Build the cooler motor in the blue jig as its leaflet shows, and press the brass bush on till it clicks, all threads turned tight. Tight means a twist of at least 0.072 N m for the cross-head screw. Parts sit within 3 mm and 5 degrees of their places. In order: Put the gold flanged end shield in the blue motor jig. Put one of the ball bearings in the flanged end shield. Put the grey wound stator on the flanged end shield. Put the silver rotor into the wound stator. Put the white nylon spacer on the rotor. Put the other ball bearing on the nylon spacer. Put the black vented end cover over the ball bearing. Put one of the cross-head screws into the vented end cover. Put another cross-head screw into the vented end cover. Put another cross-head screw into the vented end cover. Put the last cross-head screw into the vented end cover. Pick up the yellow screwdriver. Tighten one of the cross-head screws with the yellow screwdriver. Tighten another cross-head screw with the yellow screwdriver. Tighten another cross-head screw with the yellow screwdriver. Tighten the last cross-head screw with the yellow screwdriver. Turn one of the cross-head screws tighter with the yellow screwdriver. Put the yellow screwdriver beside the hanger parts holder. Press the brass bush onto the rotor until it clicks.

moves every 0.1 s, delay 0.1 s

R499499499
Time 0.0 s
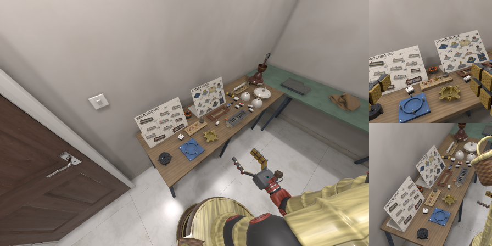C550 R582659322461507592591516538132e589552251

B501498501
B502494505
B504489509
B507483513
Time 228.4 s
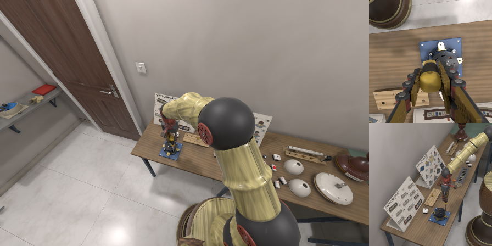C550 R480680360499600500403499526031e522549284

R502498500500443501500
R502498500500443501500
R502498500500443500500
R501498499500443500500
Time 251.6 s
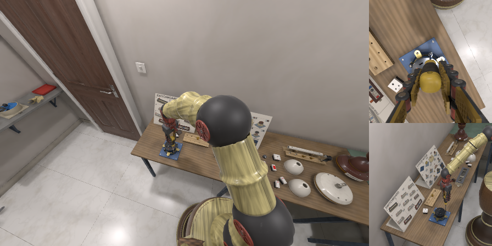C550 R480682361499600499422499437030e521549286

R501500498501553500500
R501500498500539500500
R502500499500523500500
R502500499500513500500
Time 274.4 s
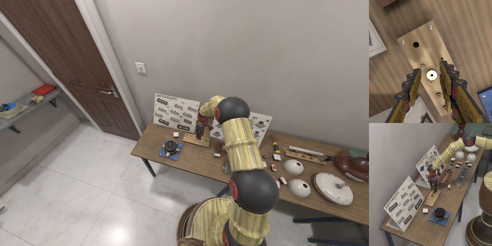C550 R536718393501600498433500425033e541576318

R497512503501495501500
R500508500
R501503499
R501499499
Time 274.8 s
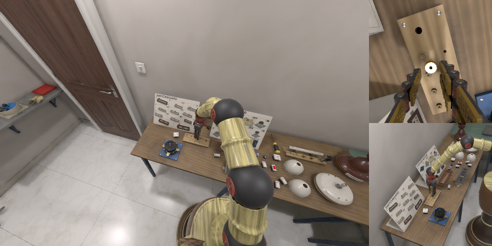C550 R531723396500600499446500416033e539580320

hold
hold
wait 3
R501498498
hold
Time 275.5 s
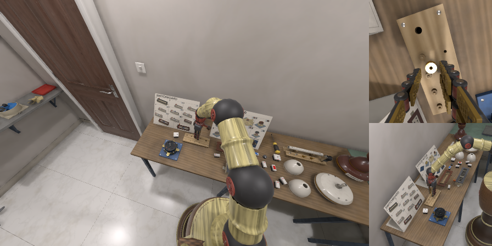C550 R531723396500600500446500416033e539580321

hold
hold
R503504498
R503510497500499500500
R503513497
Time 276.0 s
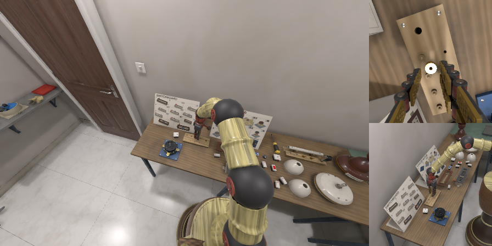C550 R531724396500600500446500416033e539580321

R501510499
hold
R501500498
R501498498500500500466
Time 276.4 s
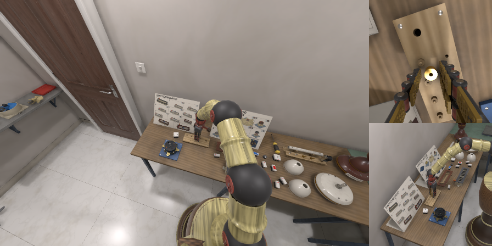C550 R532729396500600500447500415033e539583322

hold
hold
hold
hold
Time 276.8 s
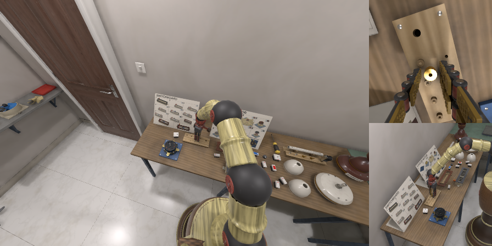C550 R532729396500600499447499415033e539583323

hold
hold
hold
hold
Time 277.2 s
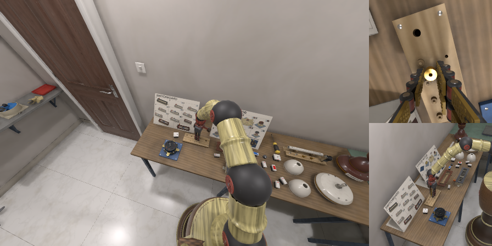C550 R532729395500600499447499415021e539583322

hold
hold
hold
R501484499
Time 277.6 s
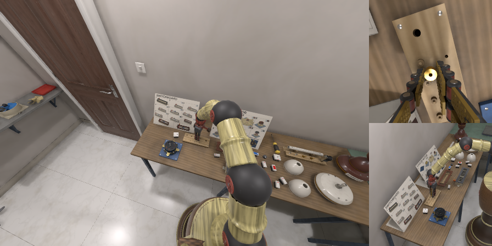C550 R532729395500600499447499415021e539583322

R500469499
R494460496
R486460492
R474464488500500500500
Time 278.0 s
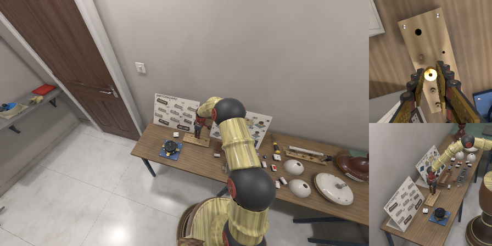C550 R531719395500600500447500415021e539576318

R463470484
R457478481
R455483480
R454489479
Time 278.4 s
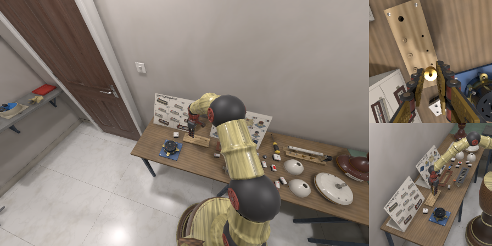C550 R518707390500600500447501415021e532568310

R454491479
R454493478
R453494479
R453497479
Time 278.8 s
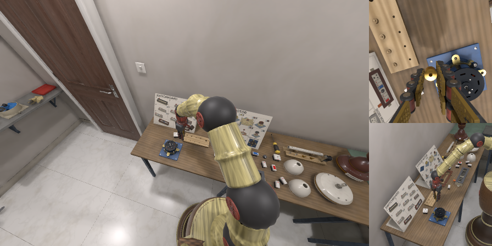C550 R495702380500600500447500415021e523565304

R456499480
R468501485
R480503490
R491502495500500501500
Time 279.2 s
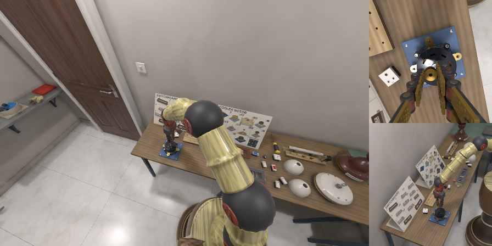C550 R478702374501600500447500415021e514565301

R497500498
hold
hold
R501503498
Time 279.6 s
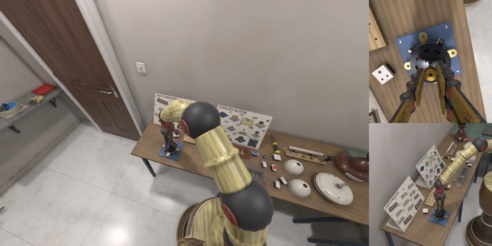C550 R473704372500600500447500415021e513566301

R502507498
R502509499
R501507500
R501507499
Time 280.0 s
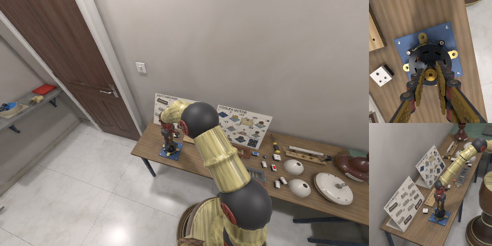C550 R474707372500600500447500415021e512567302

R501508498501500500500
R501508499
R501507499
hold
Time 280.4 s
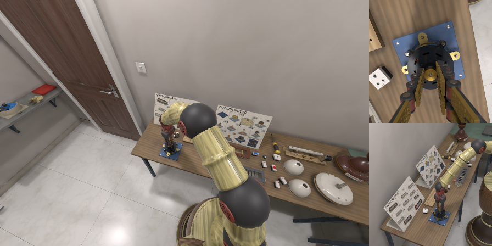C550 R474711372500600500447500415021e511569303

hold
R501499498
hold
hold
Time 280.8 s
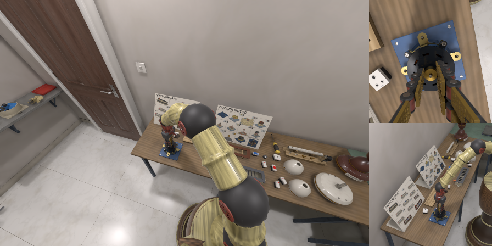C550 R474712372500600500447500415021e511570304

hold
R501502499
R501505499
R501508499
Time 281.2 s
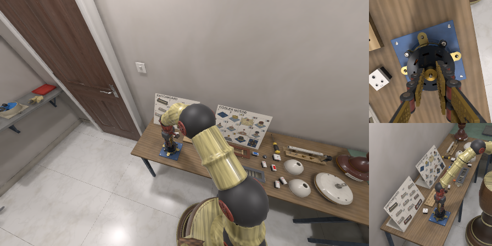C550 R473712372500600501447501415021e511570304

R501511498
R502511498
hold
Re494505510
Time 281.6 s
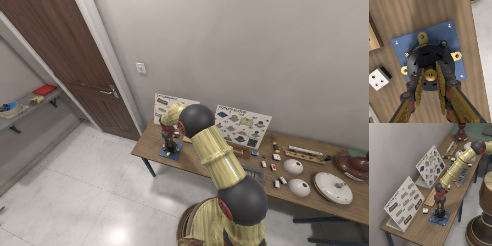C550 R473713373500600501447501415021e510571306

hold
hold
R502506498
R502501498
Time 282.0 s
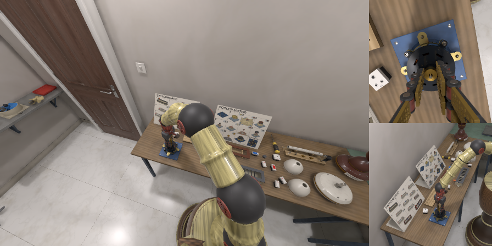C550 R473713373500600501447500415021e510571306

R502497498
R502494498
R502493498
R501493498
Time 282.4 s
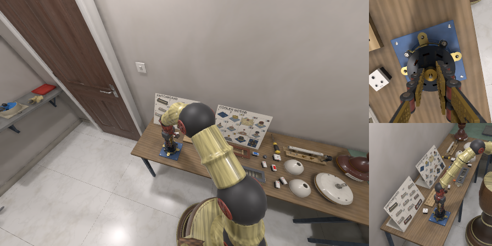C550 R474712372500600500447500415021e511570304

hold
hold
hold
R501497499
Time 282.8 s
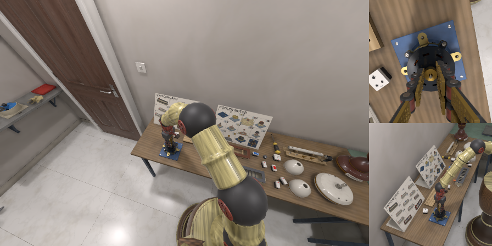C550 R474712371500600501447501415021e511569303

R501499499
hold
hold
hold
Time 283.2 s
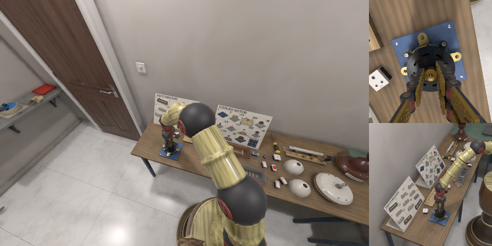C550 R474713372500600501447500415021e511570304

R501498499500500500510
R501498498500500500509
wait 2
R501498499
hold
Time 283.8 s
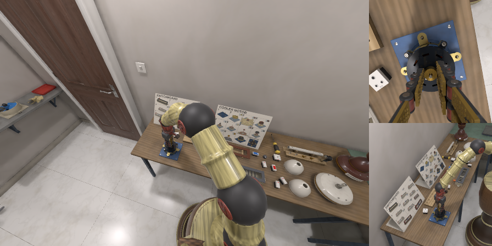C550 R474713372500600501447500415022e511570304

hold
hold
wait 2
R501485498
R501471498500500500530
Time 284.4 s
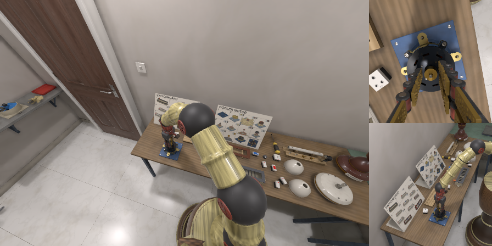C550 R474713372500600500447500415030e511570304

R502461497499500498500
R504459494497500495500
R506458491494500491500
R509458487492500488500
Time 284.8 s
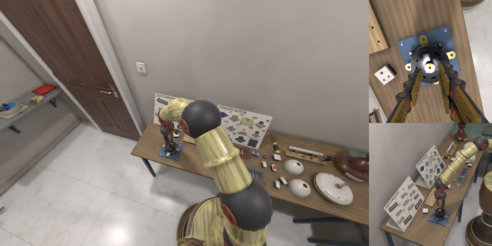C550 R474698371503600499447501415031e513563299

R510458485491500486500
R510460485491500486500
R508467488493500489500
R507477492495500492500
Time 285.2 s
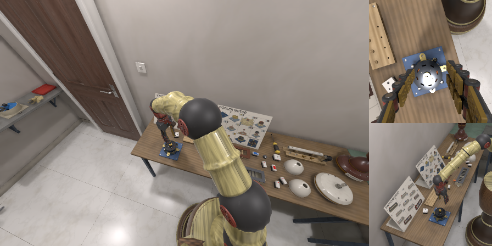C550 R478681365521597487447500415060e511559296

R504487495497501495500
R502495497
hold
hold
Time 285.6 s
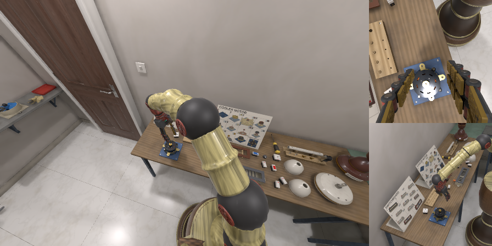C550 R479675363528594482447500416060e510559296

hold
hold
hold
hold
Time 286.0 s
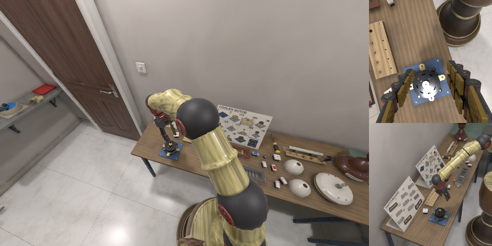C550 R479675363529594482446500416060e510559296

hold
hold
hold
hold
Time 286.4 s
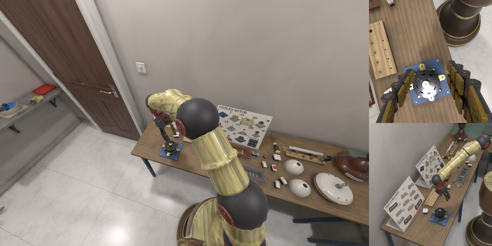C550 R479675363529594482447500416060e510559296

done
